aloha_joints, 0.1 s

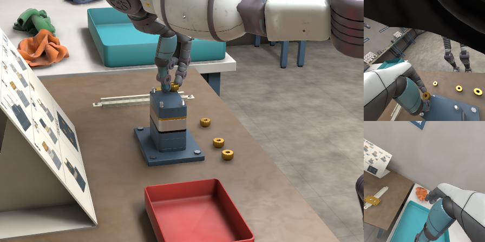R joints 29 106 -4 127 85 -58 42, 545 -430 444, 0 0 -100, 100 0 0, 119, tips 21 -14 152, 30 130 154, 6 130 155. L joints 80 33 -68 77 104 -92 -90, 690 112 134, 0 0 -100, 65 76 0, 11, tips 21 -34 153, 24 -77 155, 9 -54 93. Torso joints 524. Camera 837 1343 585, -12 -91 -40, -99 13 1
[1.393, 0.573, -1.186, 1.347, 1.813, -1.599, -1.563, 0.09, 0.021, -0.034, 0.153, 0.024, -0.077, 0.155, 0.009, -0.054, 0.093, 0.509, 1.854, -0.067, 2.218, 1.476, -1.014, 0.728, 1.00, 0.021, -0.014, 0.152, 0.030, 0.130, 0.154, 0.006, 0.130, 0.155, 0.524]

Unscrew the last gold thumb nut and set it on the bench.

[1.356, 0.640, -1.155, 1.436, 1.787, -1.438, -1.322, 0.00, 0.023, -0.052, 0.148, 0.026, -0.065, 0.151, 0.009, -0.053, 0.089, 0.514, 1.855, -0.069, 2.220, 1.477, -1.015, 0.729, 1.00, 0.021, -0.014, 0.152, 0.030, 0.130, 0.154, 0.006, 0.130, 0.155, 0.524]
